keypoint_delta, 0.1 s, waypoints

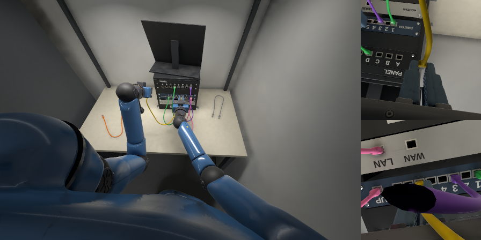R 6 599 617, 4 14 99, -100 0 4, 11. L -175 475 544, 14 64 76, -98 0 18, 11. Base. Camera 742, 0 81 59, 100 0 0

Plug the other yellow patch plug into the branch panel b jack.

R500501503496498501507498501 L500501502505500499495500501 B500500500
